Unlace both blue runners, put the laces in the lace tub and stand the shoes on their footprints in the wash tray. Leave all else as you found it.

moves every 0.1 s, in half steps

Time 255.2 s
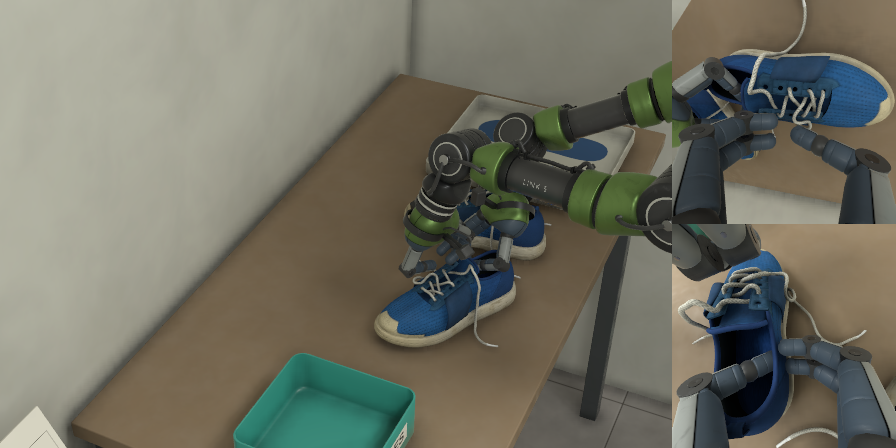C537 R552795612442575468453501588001t500487625i512504628m488507630e647707628 L540782598515593534419532451009t500513628i512487629m488486629e609709534

L514542507508498518500t500492496i500507498m500507498
L509542511t500489493i500509496m500509496
L505532511t500500501i500500501m500500501
L502518505t500505504
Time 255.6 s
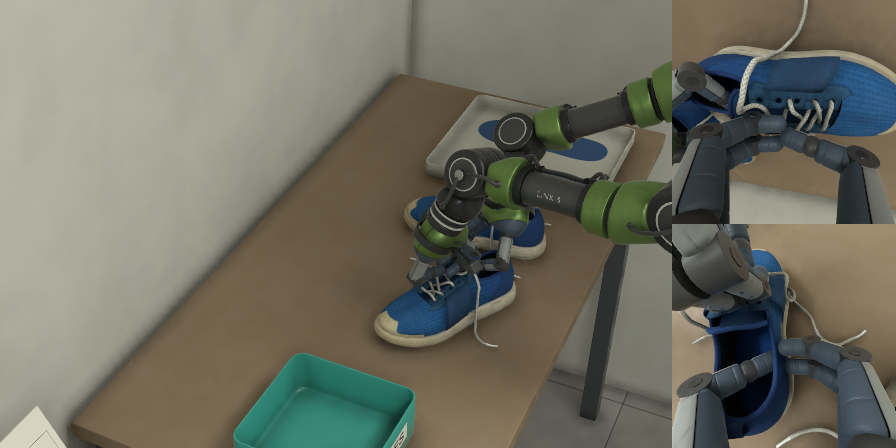C537 R552795612442575468453501588001t500487625i512503628m488507630e646707628 L541788600510592537417528451000t500505623i512493627m488493627e613710533

Li500495504
Lt500504503m500498502
Lt500504503
Lt500504504
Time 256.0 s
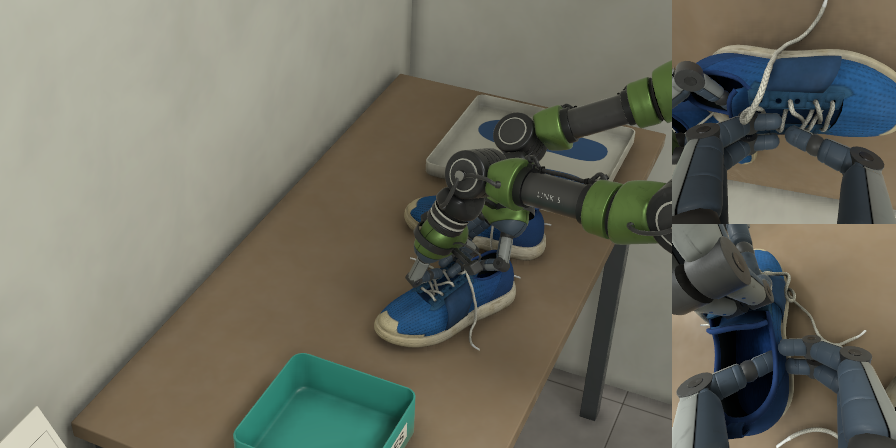C537 R552795612442575468453501588001t500487625i512504628m488507630e646707628 L541789600509592537417528451004t500510627i512489631m488489630e612710533

Lt500505504
hold
Lt500500503i500504500m500504500
Lt500498502i500505500m500505500
Lt500497502i500505500m500505500
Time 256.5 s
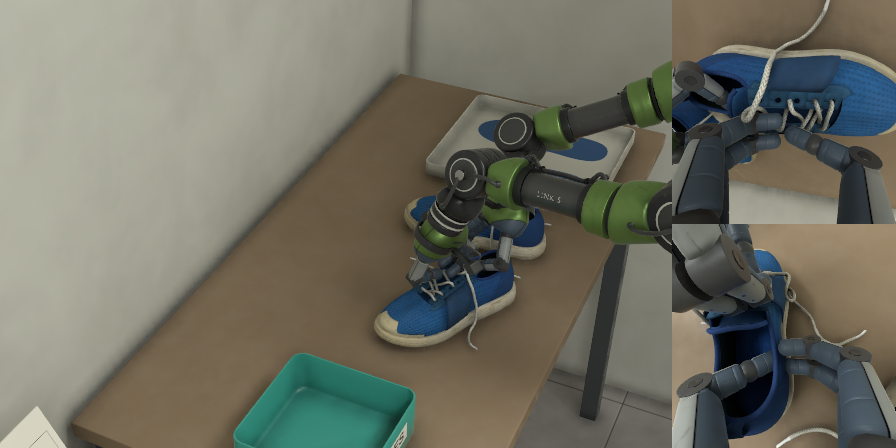C537 R552795612442575468453501588001t500487625i512504628m488507630e646707628 L541788600509592537417528451001t500509628i512491631m488491631e612710533

Lt500497501i500505500m500505500
Lt500496501i500505500m500505500
Lt500496501i500506499m500505500
Lt500501501i500503499m500502500
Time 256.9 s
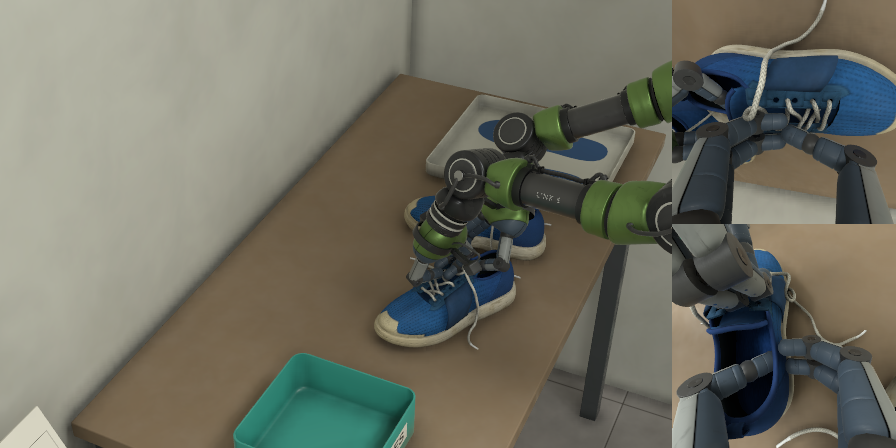C537 R552795612442575468453501588001t500487625i512504628m488507630e646707628 L540788600509592537417528451000t500506629i512495632m488496631e612710533

Lt500497498i500504497m500503498
L505506502t500497498i500504497
Lm500503498
hold
hold
hold
hold
L504502500
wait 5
L503502501
hold
L502500499
L501498497
L500496496
L499494492t500497499i500504498
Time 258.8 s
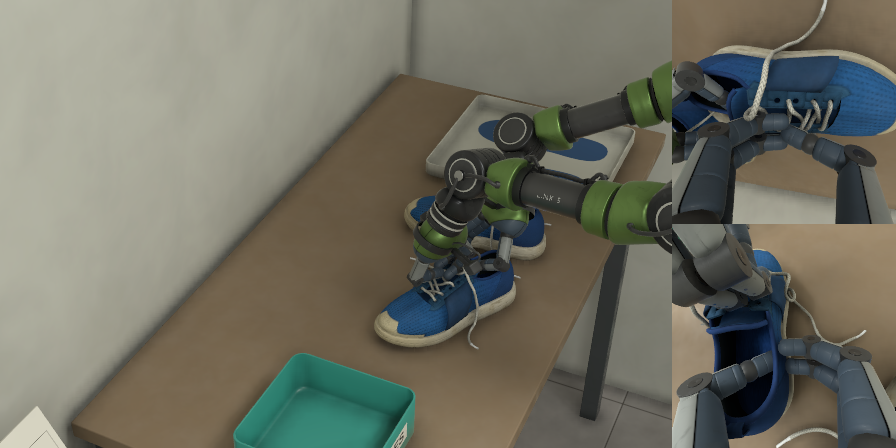C537 R552795612442575468453501588001t500487625i512503628m488507630e647707628 L541788600510592537417528451000t500506628i512496631m488498630e613710533

L498492490t500496498m500503498
L497492488i500505497
L498492486t500496498m500504498
L498490481t500495498i500505497
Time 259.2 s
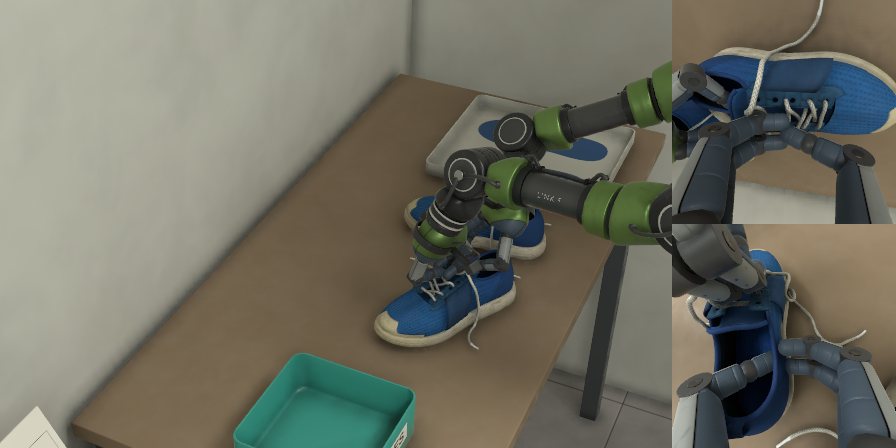C537 R552795612442575468453501588001t500487625i512503628m488507630e647707628 L540787599510592537417528451000t500505628i512496631m488498630e613710532

L500490476t500495497i500506496m500504497
L503490472t500495497m500505497
L505490472t500494497i500506497
L505492478t500494496m500506496
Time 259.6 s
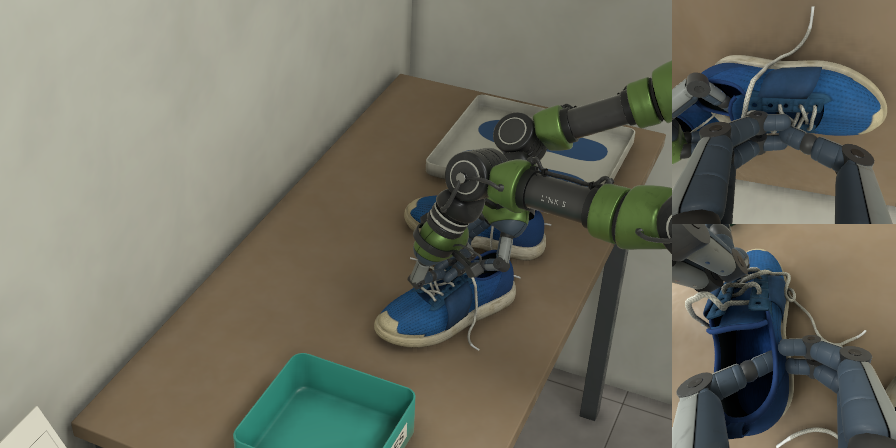C537 R552795612442575468453501588001t500487625i512503628m488507630e647707628 L541785595510592537417528451000t500504628i512498630m488498630e615710529

Li500506497
Lt500493495i500507496m500507496
Lt500500501i500500499m500499500
L499500498t500501501i500499500
Lt500502501i500498500m500498500
hold
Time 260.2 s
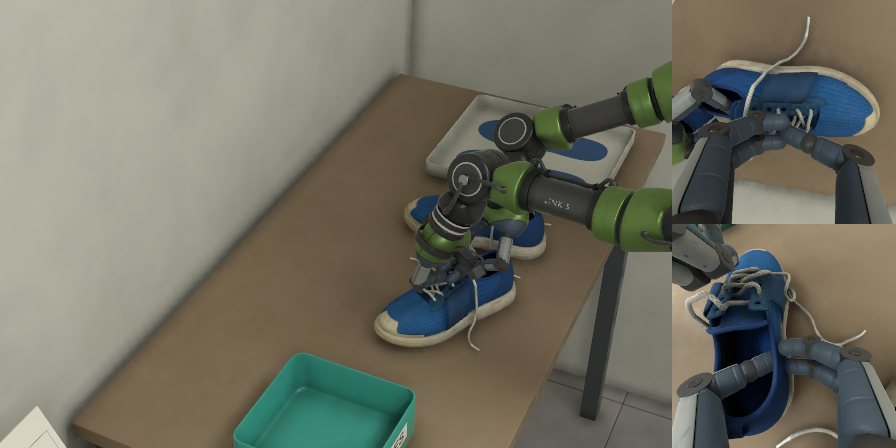C537 R552795612442575468453501588001t500487625i512503628m488507630e646707628 L541785593510592537417528451000t500505629i512496631m488496630e616711529

hold
Lt500499500i500501499m500501499
Lm500502499
hold
hold
Lm500501500
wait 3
Lt500503501i500497500m500497500
L500500500t500512501i500488500m500488500
Lt500519501i500482500m500482500
Lt500518500i500483500m500483500
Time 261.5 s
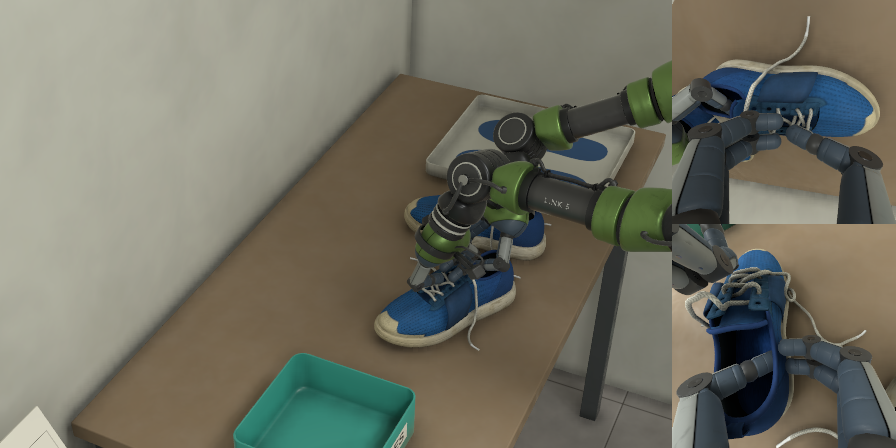C537 R552795612442575468453501588001t500487625i512503628m488507630e646707628 L541785593510592537417528451003t500511630i512490631m488491631e616711529

Lt500512500i500488500m500487500
Lm500493500
Li500497500
hold
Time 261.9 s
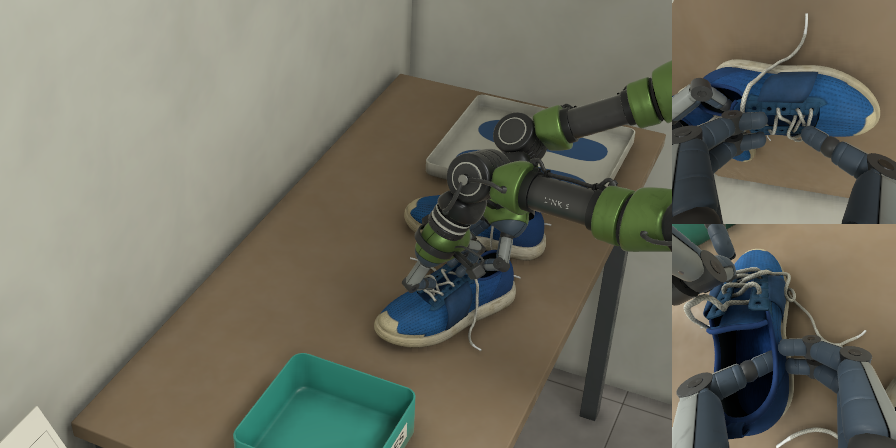C537 R552795612442575468453501588001t500487625i512503628m488507630e646707628 L541785593510592537417528451034t500526630i512475631m488475631e616711529

L502500499
L503500503
L507490501
L509476500
L505462502498500496500
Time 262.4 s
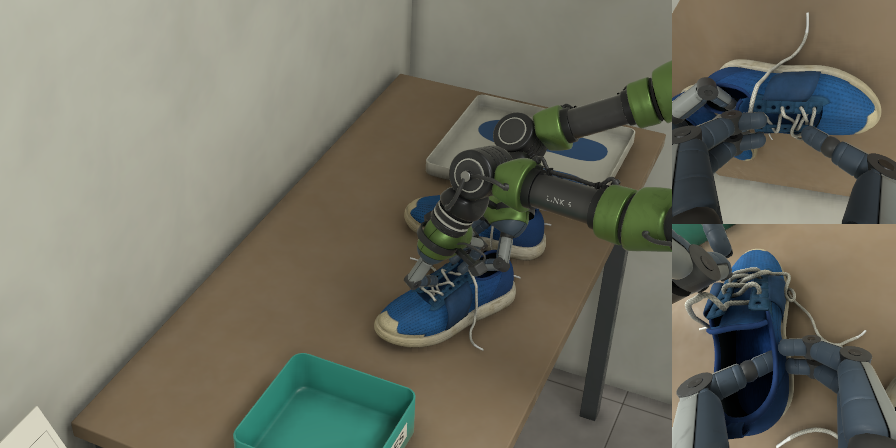C537 R552795612442575468453501588001t500487625i512503628m488507630e647707628 L542783593510592537417528451034t500526630i512475631m488475631e617711528

L498456505493504490500
L485462516489506481500
L474470525485510472500
L468478532481512467500
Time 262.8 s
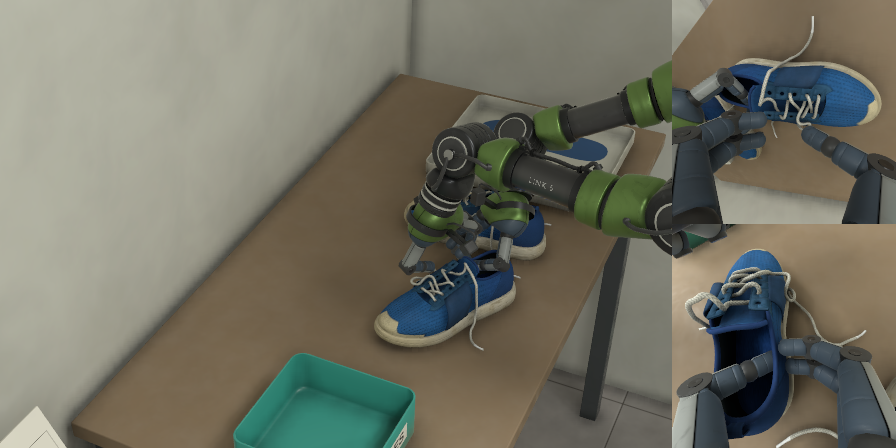C537 R552795612442575468453501588001t500487625i512503628m488507630e646707628 L541778595518593532419532452034t500526630i512475631m488475631e612710532

L464480538480514465500
L474484529483510472500
hold
L494494505
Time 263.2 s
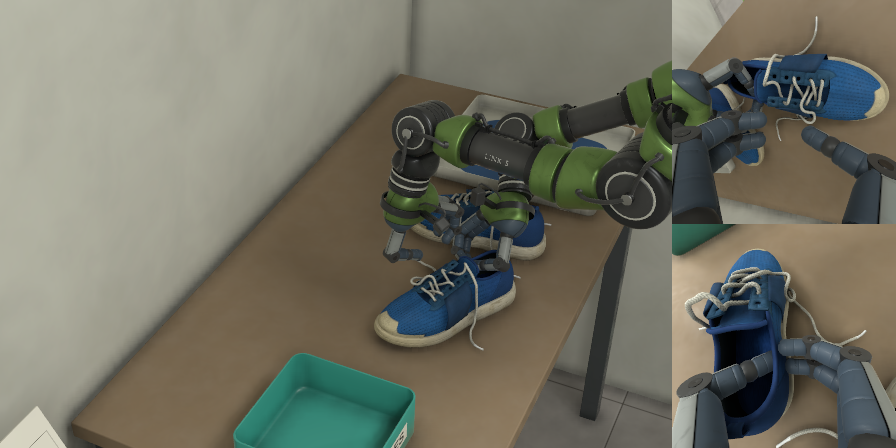C537 R552795612442575468453501588001t500487625i512503628m488507630e647707628 L536775600535591522422541453034t500526630i512475631m488475631e598705543

hold
hold
hold
L506510495504492509500t500493500i500507500m500507500
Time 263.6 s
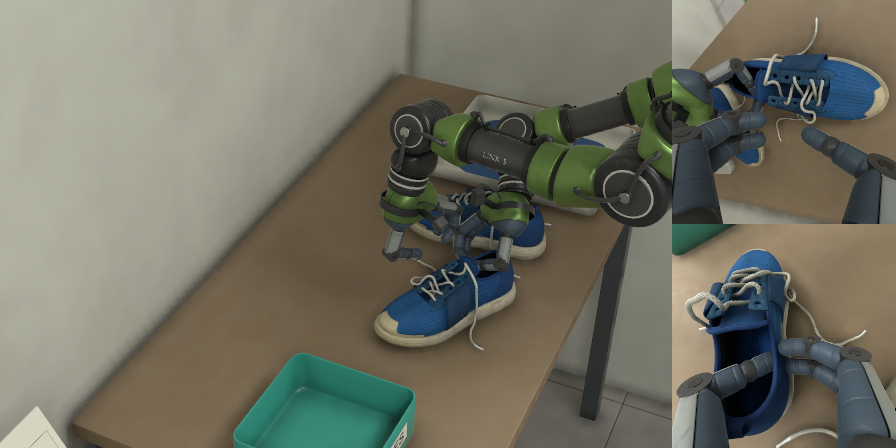C537 R552795612442575468453501588001t500487625i512503628m488507630e647707628 L536775600535591521422541453034t500526630i512475631m488475631e597705544

L513520490509482520500i500506500
L520530486510474528500t500495498i500504499m500504499
L520530486512470532500t500497500i500503500m500503500
L520530486512470532500t500495500i500505500m500505500
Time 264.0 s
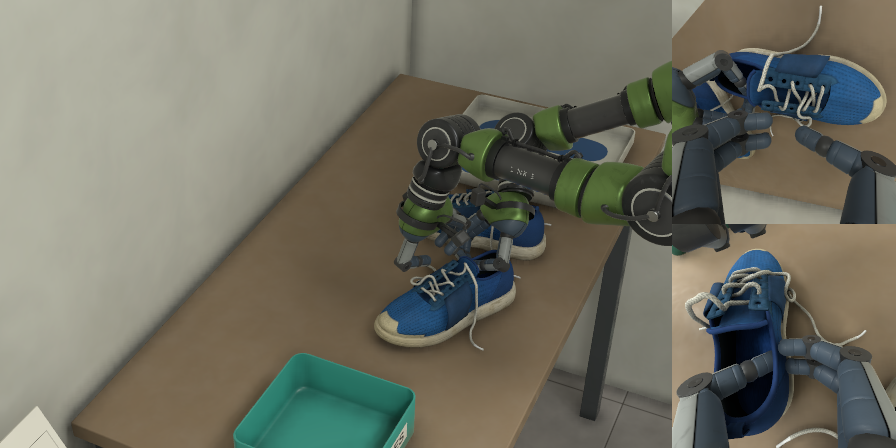C537 R552795612442575468453501588001t500487625i512503628m488507630e647707628 L538779599518594530423533445021t500519629i512481630m488481630e606708538

L519532489511472530500
L515534493508478523500t500495500i500505500m500505500
L511536500506484517500t500495497i500504498m500504498
L505538506t500490494i500508496m500508496
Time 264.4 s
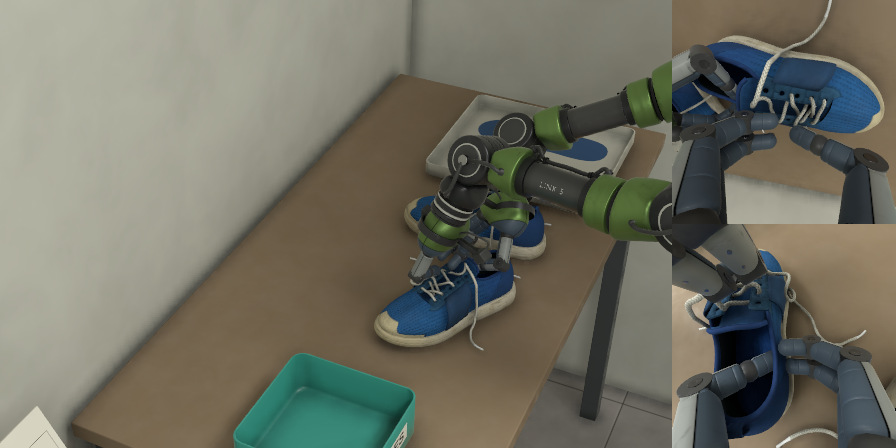C537 R552795612442575468453501588001t500487625i512503628m488507630e646707628 L540785598502593535427526437010t500513628i512487630m488486630e613710532

L503538512t500498499i500502499m500502499
L500528511t500496499i500503499m500503499
L500516504t500505504i500497503m500497503
hold
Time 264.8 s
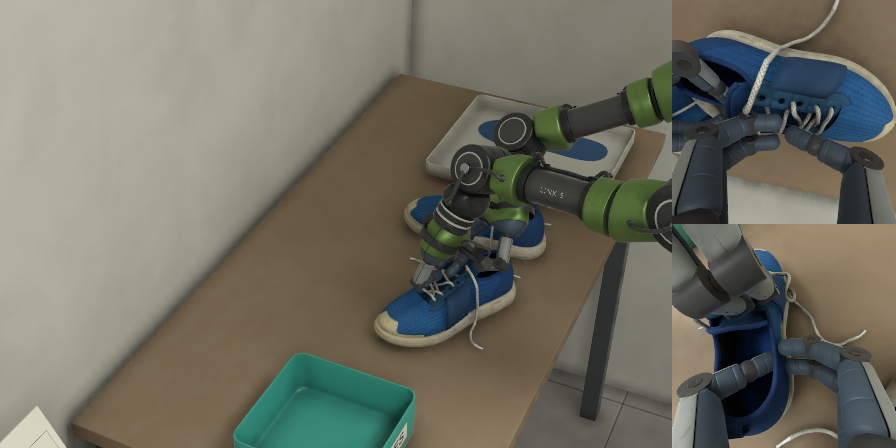C537 R552795612442575468453501588001t500487625i512503628m488507630e646707628 L540789600501593536427525436005t500511628i512489629m488489630e613710533

Lm500498502
Li500497502
Lt500503502
hold
Lt500496501i500504501m500505500
hold
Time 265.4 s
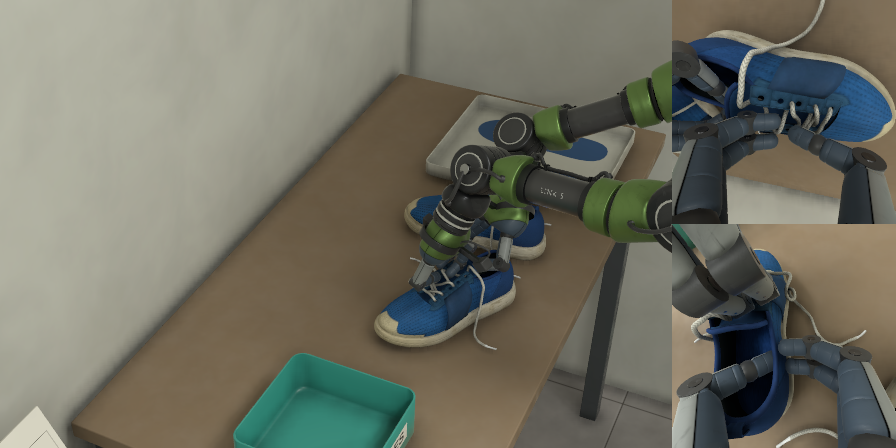C537 R552795612442575468453501588001t500487625i512504628m488507630e646707628 L540789599501593536427525436007t500512629i512488630m488488631e613710533

Li500505500
Lt500501500i500506500m500505500
Lm500505500
Lt500501500i500505500m500505500
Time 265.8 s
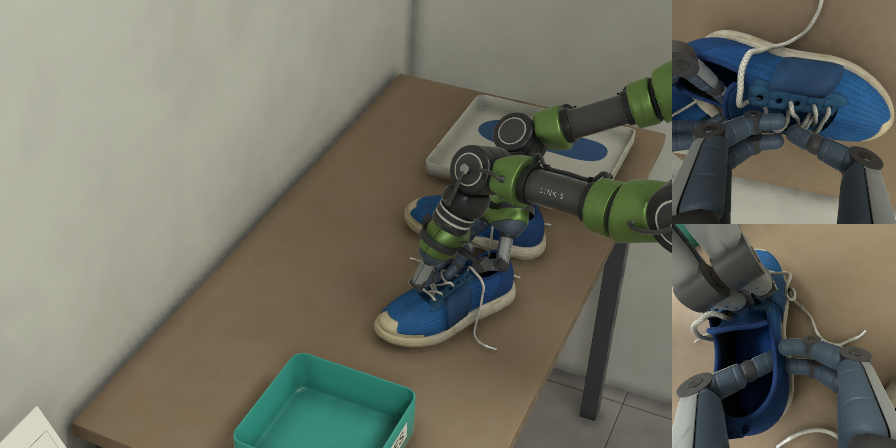C537 R552795612442575468453501588001t500487625i512503628m488507630e646707628 L540789599500593536427525436000t500511629i512494631m488494631e613710533

Li500506499m500506499
Lt500497498i500503498m500502498
Lt500496498m500502498
Li500502498
Lt500496499
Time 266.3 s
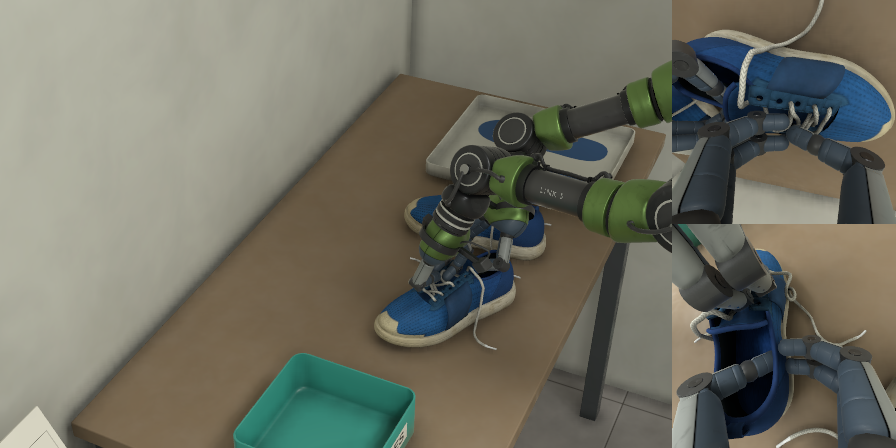C537 R552795612442575468453501588001t500487625i512503628m488507630e646707628 L540789599500593536427525436000t500511629i512496631m488499629e613710533

hold
hold
L503500501
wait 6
L503498501
hold
L500496500
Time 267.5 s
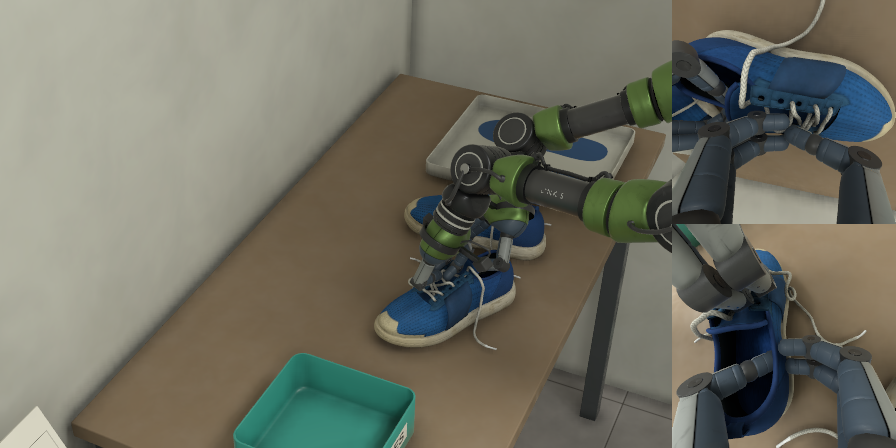C537 R552795612442575468453501588001t500487625i512503628m488507630e646707628 L540789600501593536427525436000t500509628i512497630m488498629e613710533

L498494496t500497499m500501500
L497494493i500503498
L496492491t500496498i500504498m500502499
L496492491m500503499
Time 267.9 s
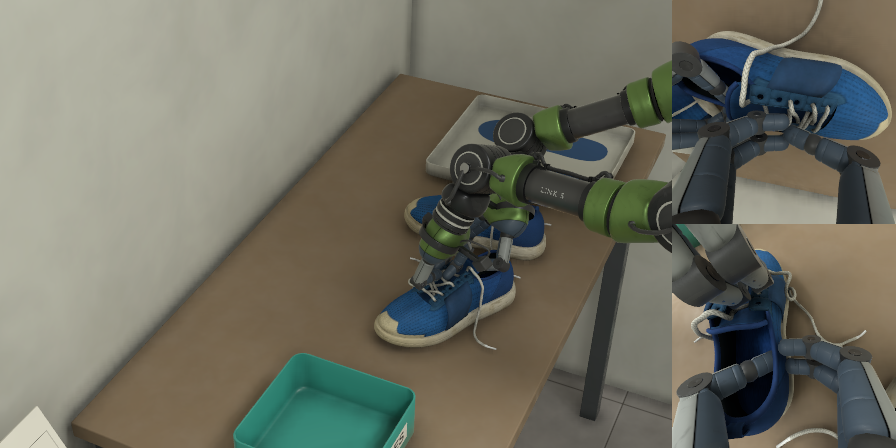C537 R552795612442575468453501588001t500487625i512503628m488507630e646707628 L540788599501593536427525436000t500508628i512496631m488499629e613710533

L497490488t500496497i500505497
L500490485t500495497i500506496m500504498
L502488479
L505488476t500495497i500506496m500504498
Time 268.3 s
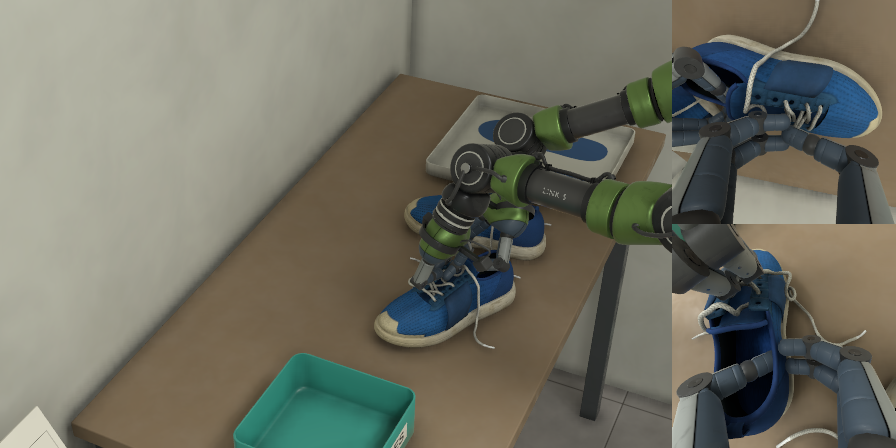C537 R552795612442575468453501588001t500487625i512503628m488507630e646707628 L540786597501593536427525436000t500506627i512498630m488499629e614710531

L505488472t500495497i500507496m500505498
L506490475
Lt500494496m500505497
Li500503497m500503497
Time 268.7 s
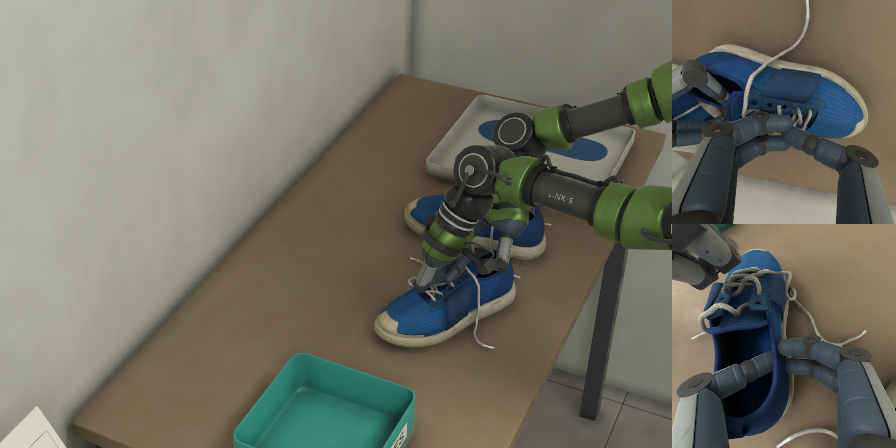C537 R552795612442575468453501588001t500487625i512503628m488507630e646707628 L541785593501593536427525436000t500506627i512500629m488500629e616711529

hold
L501500497t500496499i500501499m500501499
Lt500501501i500498501m500498501
Lt500502501i500498501m500497501
Lt500506501i500493501m500493501
L500500500t500514502i500484501m500484502
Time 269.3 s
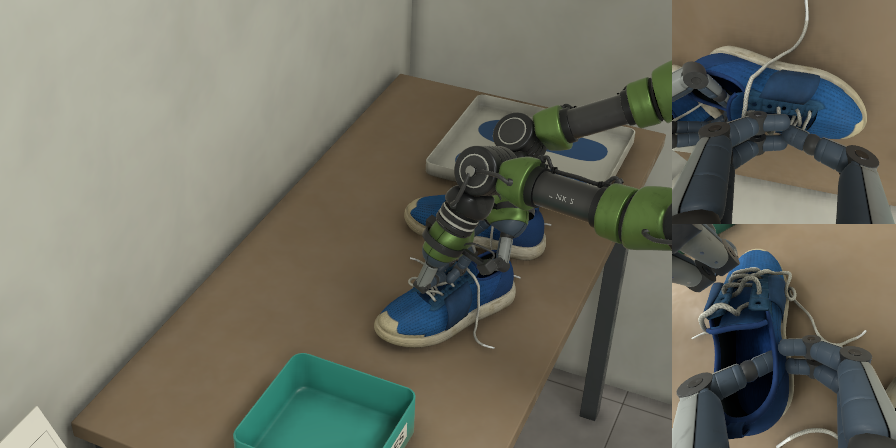C537 R552795612442575468453501588001t500487625i512503628m488507630e646707628 L541785593501593536427525436000t500508628i512496630m488496630e617711529

Lt500515501i500480500m500480501
Lt500515501i500483500m500483500
Lm500489500
Li500495500
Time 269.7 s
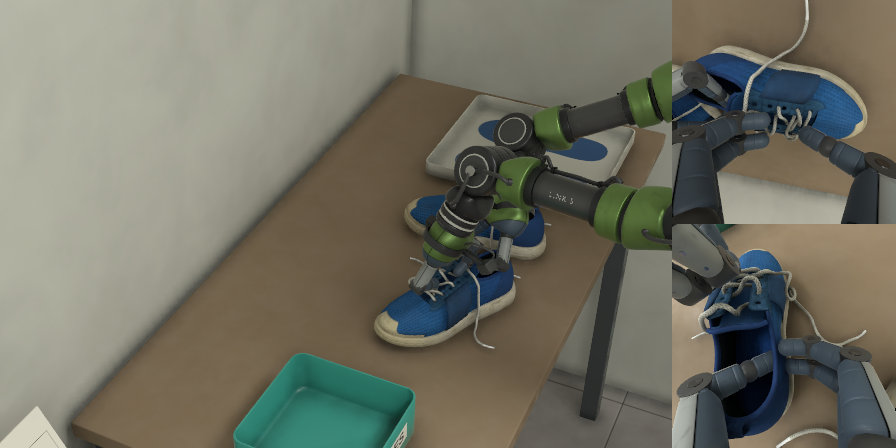C537 R552795612442575468453501588001t500487625i512503628m488507630e646707628 L541785593501593536427525436030t500525629i512477630m488477631e617711529

hold
Lm500499500
L501500502
L503498503
L508486503
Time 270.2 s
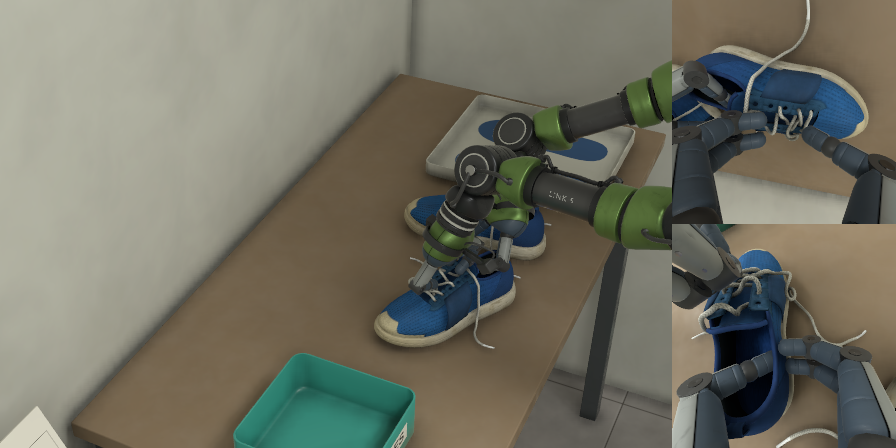C537 R552795612442575468453501588001t500487625i512503628m488507630e646707628 L541785593501593536427525436034t500526629i512475631m488475631e617711529

L510472502
L507462501500504496500
L502460504497508488500
L489468509494514481500
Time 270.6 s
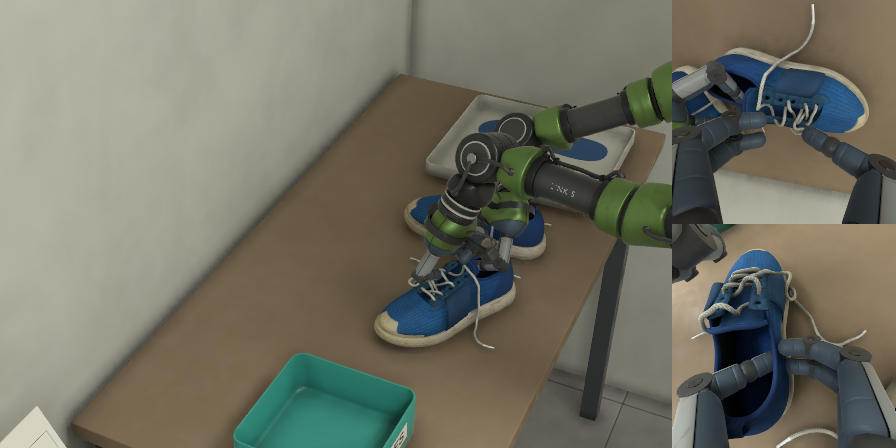C537 R552795612442575468453501588001t500487625i512503628m488507630e646707628 L542780594503593535427526437034t500526629i512475631m488475631e617711528

L480476518489518476500
L475484522487522471500
L472488526488524468500
L473488528487524466500
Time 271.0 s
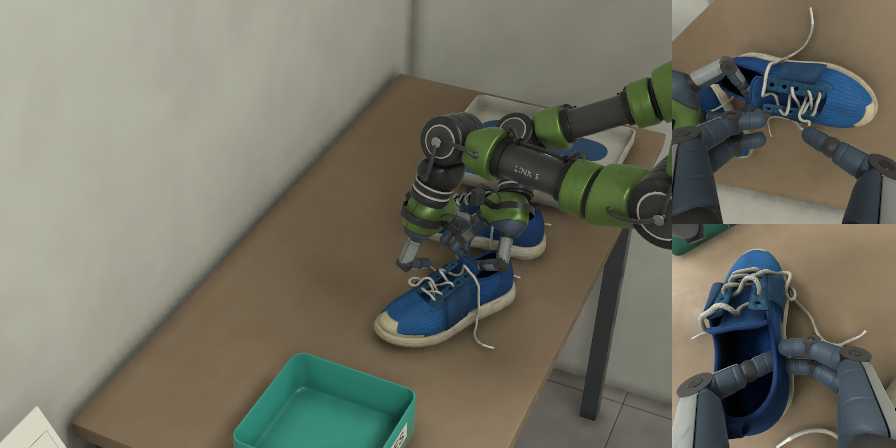C537 R552795612442575468453501588001t500487625i512503628m488507630e646707628 L539777597520594528424533443034t500526629i512475631m488475631e607709536

L475488527488524468500
L480490520490518478500
hold
hold
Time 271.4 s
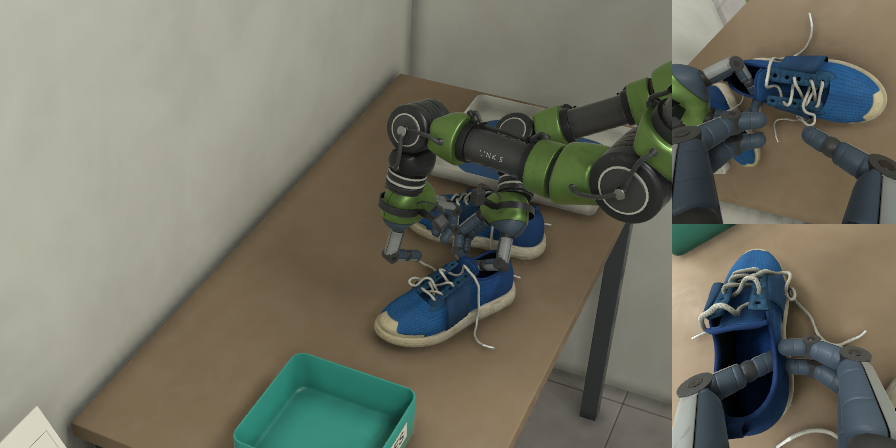C537 R552795612442575468453501588001t500487625i512503628m488507630e647707628 L536775600536591520424541450034t500526629i512475631m488475631e596704545

hold
hold
hold
L506510495505492511500t500492500i500508500m500509500
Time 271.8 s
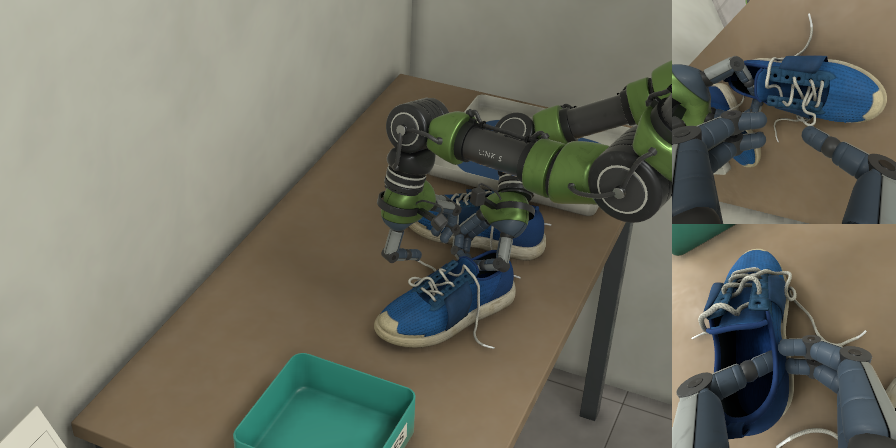C537 R552795612442575468453501588001t500487625i512503628m488507630e647707628 L536775600536591520424541450034t500526629i512475631m488475631e596704545

L511518491510484522500t500488500i500512500m500512500
L518526485512478532500t500498499i500501499m500502499
L518526485514476535500t500492496i500506497m500506497
L517528488515476537500t500498500i500502500m500501500
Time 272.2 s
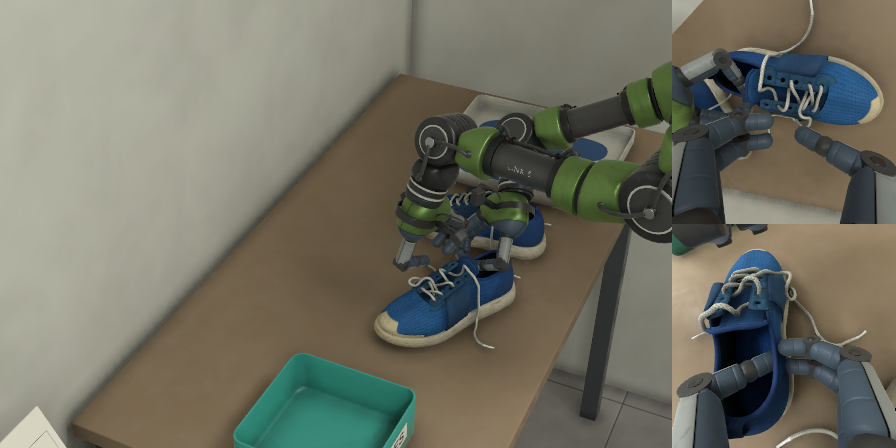C537 R552795612442575468453501588001t500487625i512503628m488507630e647707628 L537779599521594527424533444020t500519629i512482630m488482630e605708539

L516528491514478535500t500492497i500507498m500507498
L513532494510482528500t500489494i500509497m500510496
L509534500509488520500t500501501i500500501m500500501
L505538506t500497500i500503500m500503500
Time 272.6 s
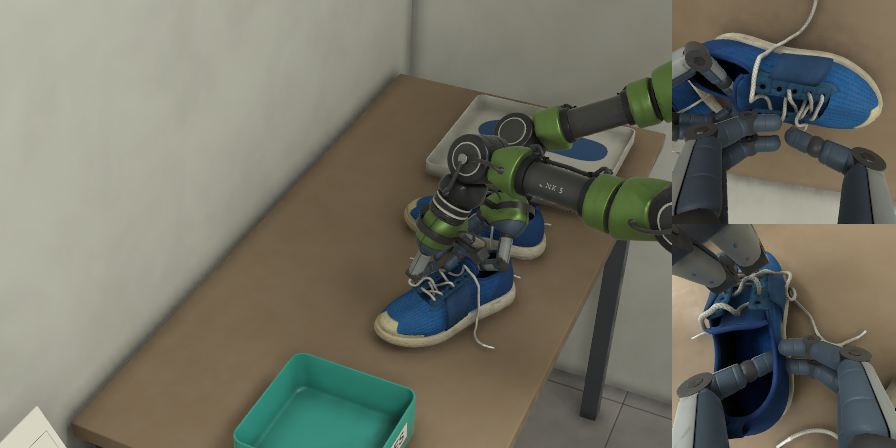C537 R552795612442575468453501588001t500487625i512503628m488507630e646707628 L539784598501594535425524438005t500511626i512489628m488489628e613710532

L502538510t500505505i500498503m500497503
L502528510
hold
hold
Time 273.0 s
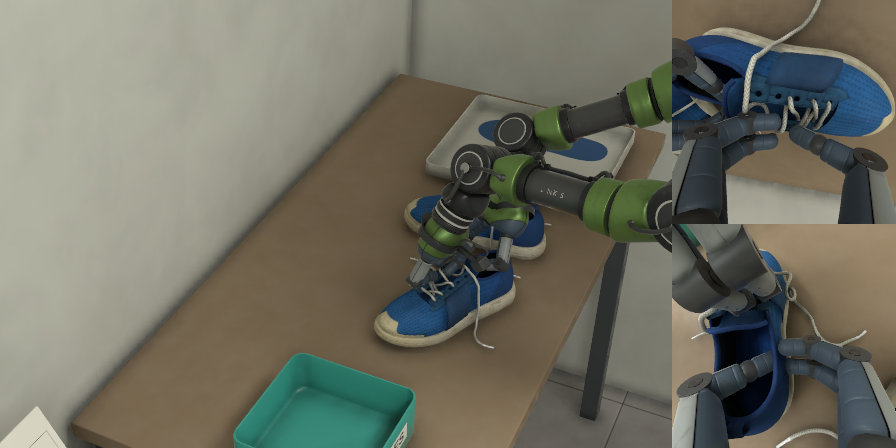C537 R552795612442575468453501588001t500487625i512503628m488507630e646707628 L539788600499593536425523438009t500514629i512489629m488487630e613710533

Li500498501
Li500498502
Li500497502
Lt500495500i500503502m500505500
hold
Lt500495500
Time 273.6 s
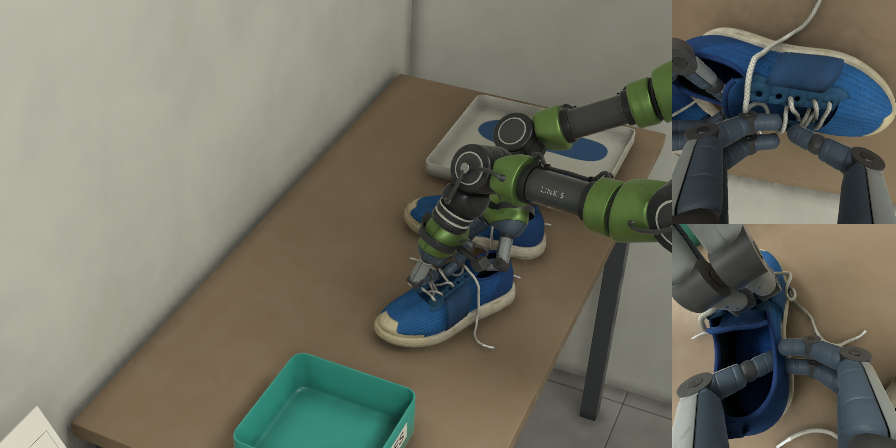C537 R552795612442575468453501588001t500487625i512503628m488507630e646707628 L539788600500593536425524438006t500512629i512489629m488489630e613710533

Lt500495500i500504501m500505500
Lt500495500i500504501m500505500
Lt500495500
Lt500495500i500504500m500505500
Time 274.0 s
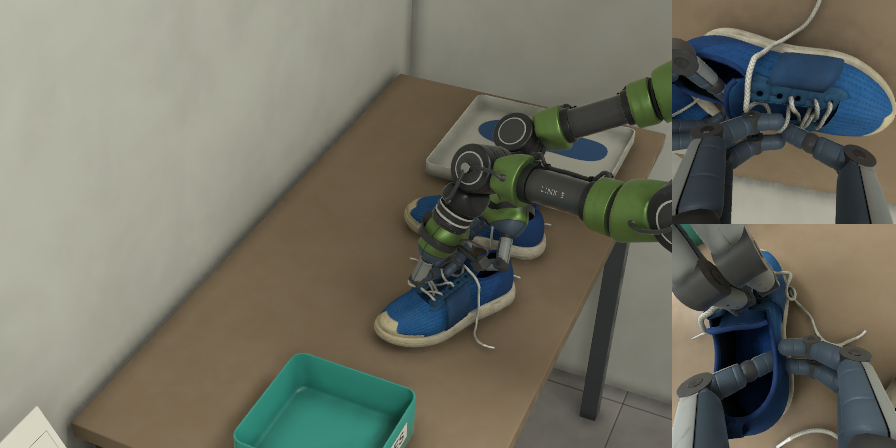C537 R552795612442575468453501588001t500487625i512503628m488507630e646707628 L539788600500593536425524438000t500506630i512492630m488495631e613710533

Lt500495499i500505500m500505500
Lt500495499
Lt500493495i500505497m500505497
Lt500487490i500510494m500509493
